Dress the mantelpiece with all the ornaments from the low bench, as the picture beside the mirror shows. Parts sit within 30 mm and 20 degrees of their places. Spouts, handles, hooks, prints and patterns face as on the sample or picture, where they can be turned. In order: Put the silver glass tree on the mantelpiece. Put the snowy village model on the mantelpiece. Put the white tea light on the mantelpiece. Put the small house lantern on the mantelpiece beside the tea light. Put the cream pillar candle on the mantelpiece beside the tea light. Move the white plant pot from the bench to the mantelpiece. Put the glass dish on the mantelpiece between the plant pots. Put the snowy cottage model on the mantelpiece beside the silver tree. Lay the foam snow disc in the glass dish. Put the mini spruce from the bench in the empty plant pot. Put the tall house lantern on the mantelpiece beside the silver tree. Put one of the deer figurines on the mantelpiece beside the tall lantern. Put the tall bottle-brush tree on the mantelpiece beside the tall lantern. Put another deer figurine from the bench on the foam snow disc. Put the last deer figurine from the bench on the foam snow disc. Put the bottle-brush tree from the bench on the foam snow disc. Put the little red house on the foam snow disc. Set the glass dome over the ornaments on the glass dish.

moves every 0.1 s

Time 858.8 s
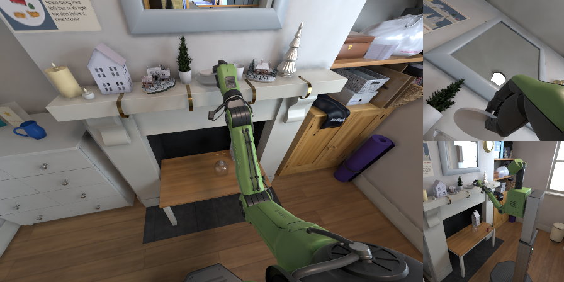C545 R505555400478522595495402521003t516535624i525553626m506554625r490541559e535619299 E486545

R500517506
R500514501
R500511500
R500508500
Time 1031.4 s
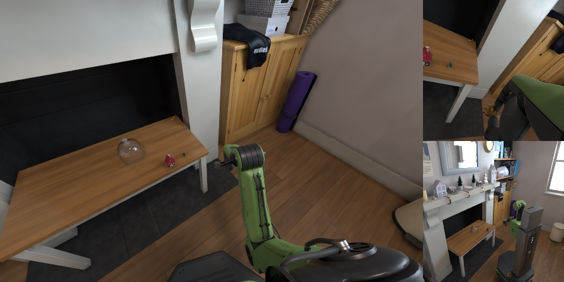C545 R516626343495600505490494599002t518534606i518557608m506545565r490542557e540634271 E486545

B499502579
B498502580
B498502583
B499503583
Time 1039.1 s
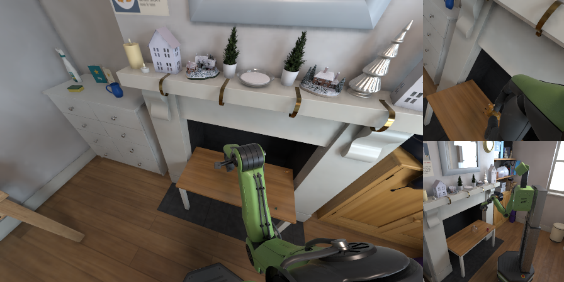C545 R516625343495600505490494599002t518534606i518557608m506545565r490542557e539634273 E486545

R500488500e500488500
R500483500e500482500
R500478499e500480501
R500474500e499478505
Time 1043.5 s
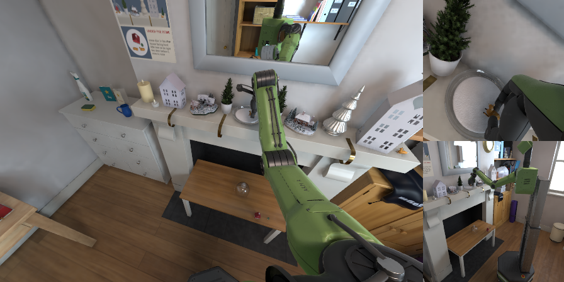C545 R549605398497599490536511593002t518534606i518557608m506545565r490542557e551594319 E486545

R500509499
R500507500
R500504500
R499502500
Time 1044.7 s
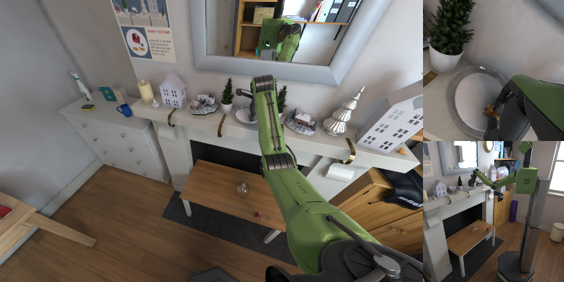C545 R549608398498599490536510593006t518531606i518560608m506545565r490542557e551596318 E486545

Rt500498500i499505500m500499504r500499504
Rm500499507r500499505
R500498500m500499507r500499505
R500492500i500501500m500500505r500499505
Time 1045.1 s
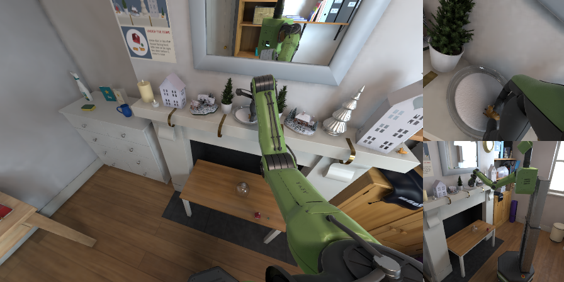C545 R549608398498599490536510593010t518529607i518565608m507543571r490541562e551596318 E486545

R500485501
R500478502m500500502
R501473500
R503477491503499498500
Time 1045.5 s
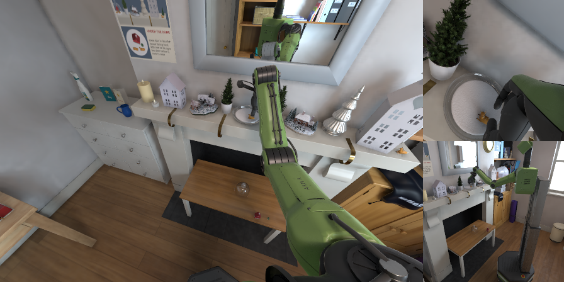C545 R550599399497599490535510593010t518529607i518565608m507543574r490541566e551591321 E486545

R505486480506498495500
R505496470507497493500
R503502465507496493500
R499508462507494492500
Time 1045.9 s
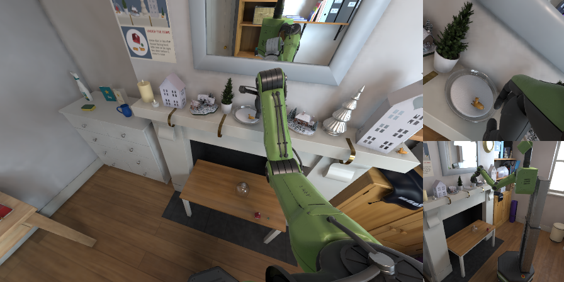C545 R552596388506600501531497595010t518529606i518565608m507543574r490541566e556601314 E486545

R496512459506493492500
R495517455505492492500
R496521452504492492500
R496526453501492492500
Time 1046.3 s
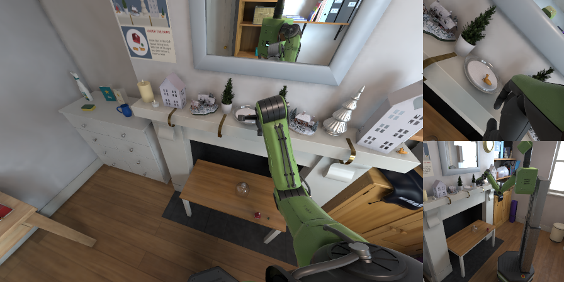C545 R551603369518598511519485597010t518529606i518565608m507543574r490541566e563615299 E486545

R497530455499491493500
R497534458497492494500
R498537460496492494500
R499538461496491495500
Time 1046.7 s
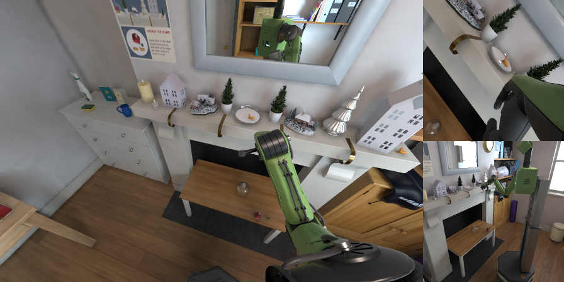C545 R550617350526596512505487599010t518529606i518565608m507543574r490541566e570625279 E486545

R500539462495491495500
R502539463494492496500
R502539464493492496500
R502539464493491496500
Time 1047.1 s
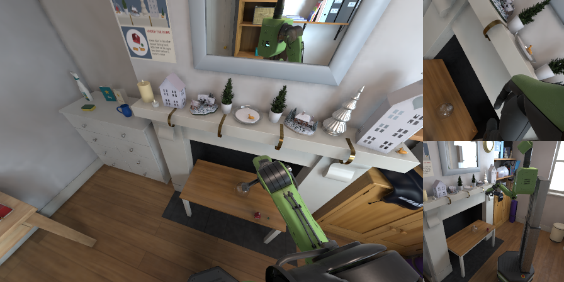C545 R552634333532595508491495599010t518529606i518565608m507543574r490541566e578629257 E486545

R503537465494491497500
R503531470495492498500
R502523477496494498500
R500512487497497499500
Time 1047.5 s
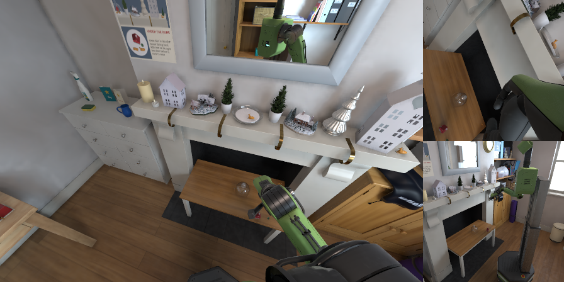C545 R553648320535594505479503598010t518529606i518565608m507543574r490541566e584626240 E486545

R499504496
hold
hold
hold
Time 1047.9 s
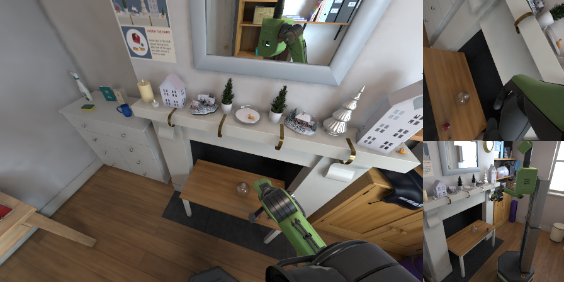C545 R553649319535594504478504598010t518529606i518565608m507543574r490541566e584625238 E486545

Rt500497504i499504506
Rt500487514i497516515
Rt501472517i497531516
Rt499469512i499533508
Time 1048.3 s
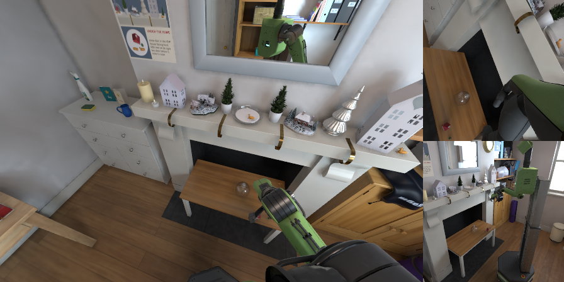C545 R553649319535594504478504598033t518515620i514584624m507543574r490541566e584626238 E486545

Rt499474503
Rt497486499i501509498
Rt498493498
Rt498497499
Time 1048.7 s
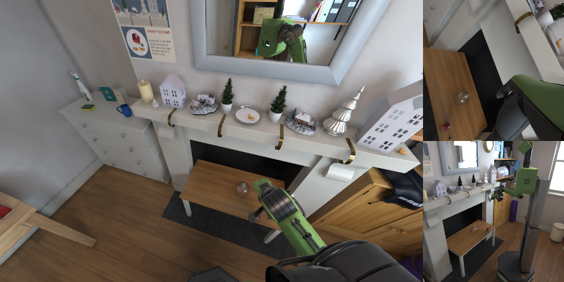C545 R553649319535594504478504598070t516489623i515605624m507543574r490541566e584626238 E486545

hold
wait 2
B500500499
B497500493
B492500481
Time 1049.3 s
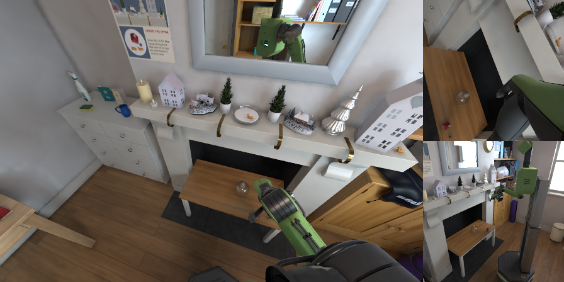C545 R553649319535594504478504598072t515488623i515606624m507543574r490541566e584625238 E486545

B486500467
B481501454
R502499497 B476501444
B473502437
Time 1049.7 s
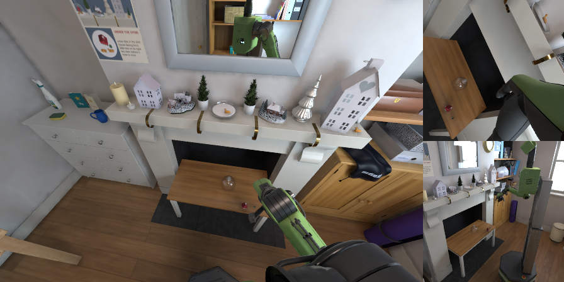C545 R553649319535594504479504598072t515488623i515606624m507543574r490541566e583625242 E486545

B470502431
B469502427
B469502427
B470502428
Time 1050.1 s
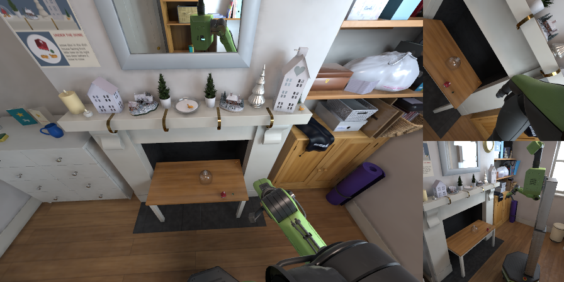C545 R553649319535594504479504598072t515488623i515606624m507543574r490541566e583625242 E486545

B471502433
B474502439
B478501449
R499500501 B483501460
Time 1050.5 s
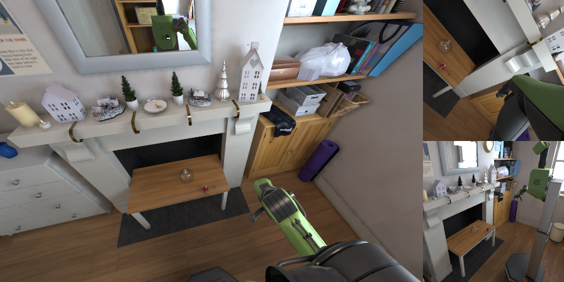C545 R553649319535594504479504598072t515488623i515606624m507543574r490541566e584625241 E486545

B488501472
B494500485
R498500502 B501500496
B509500500
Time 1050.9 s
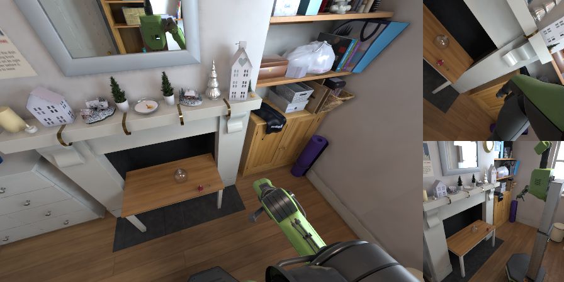C545 R553649319535594504478504598072t515488623i515606624m507543574r490541566e584626239 E486545

B519500500
B530500499
R500501503 B540500498
B547500497
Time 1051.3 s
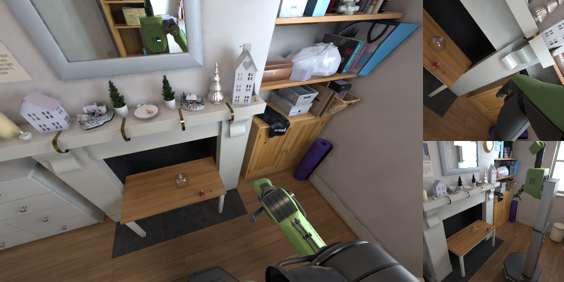C545 R553649319535594504478504598072t515488623i515606624m507543574r490541566e585626236 E486545

B554500497
B560500498
B564500498
B566500499
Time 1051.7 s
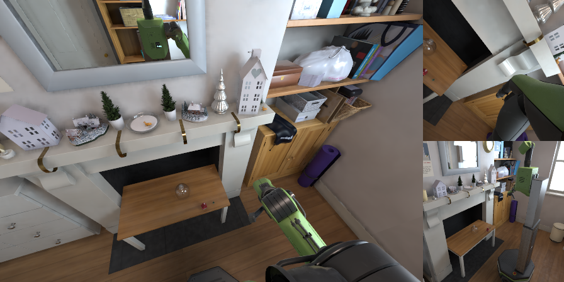C545 R553649319535594504478504598072t515488623i515606624m507543574r490541566e585626235 E486545

B567500499
B566500499
B564500499
B560500499
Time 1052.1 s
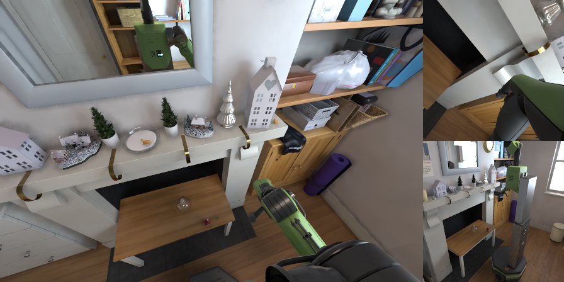C545 R553649319535594504478504598072t515488623i515606624m507543574r490541566e585626235 E486545

B554500499
B548500499
B540500499
B531500500
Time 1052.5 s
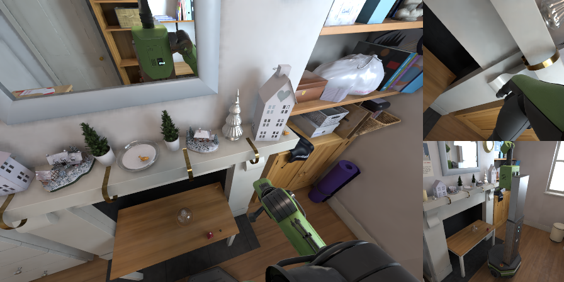C545 R553649319535594503479504598072t515488623i515606624m507543574r490541566e585626236 E486545

B521500500
B511500500
hold
hold
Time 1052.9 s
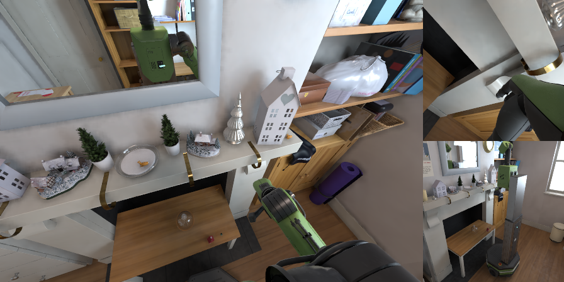C545 R553649319535594504479504598072t515488623i515606624m507543574r490541566e584626238 E486545

hold
hold
hold
hold
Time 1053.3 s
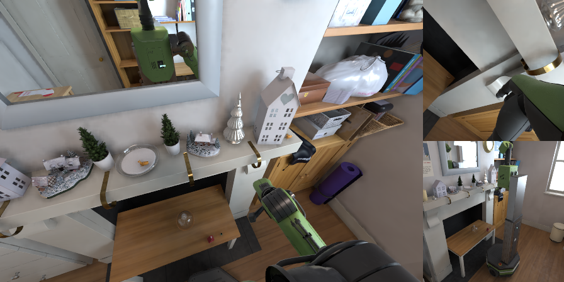C545 R553649319535594504479504598072t515488623i515606624m507543574r490541566e584626238 E486545

hold
hold
hold
R500503500
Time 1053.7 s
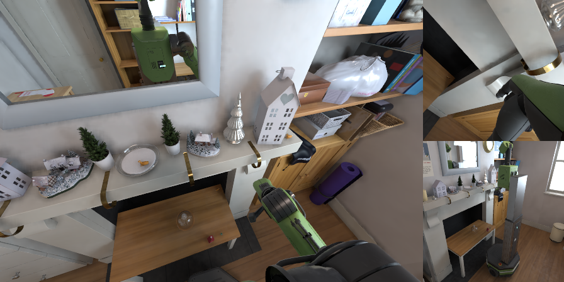C545 R553649319535594504478504598072t515488623i515606624m507543574r490541566e584626239 E486545

R500507500e500507500
R500510500e500512501
R499512500e499515501
R499515500e499516501
